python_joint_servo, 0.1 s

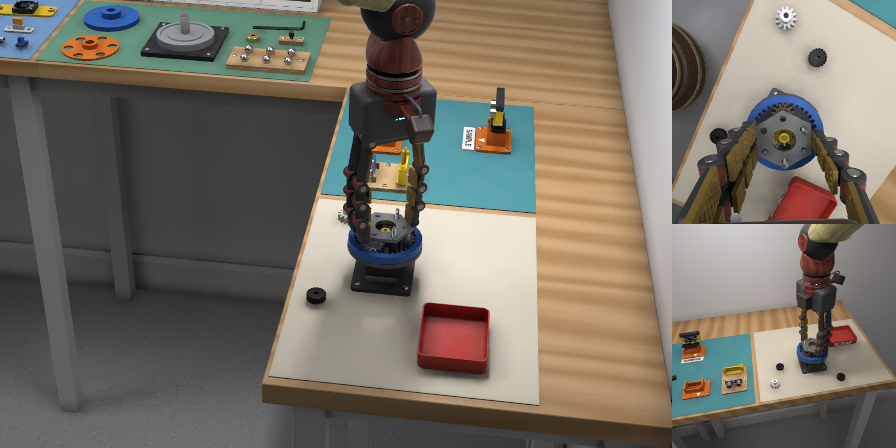R joints -18 41 30 59 1 50 -100, 715 232 93, 0 1 -100, 89 47 0, 57. Torso joints 325. Camera 754 -922 849, -7 83 -56, 99 10 2
arm.servo_j([-0.321, 0.715, 0.518, 1.031, 0.014, 0.871, -1.744])
arm.gripper.move(0.057)
torso.move(0.325)

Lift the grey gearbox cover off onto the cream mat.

arm.servo_j([-0.320, 0.713, 0.516, 1.031, 0.014, 0.876, -1.744])
arm.gripper.move(0.050)
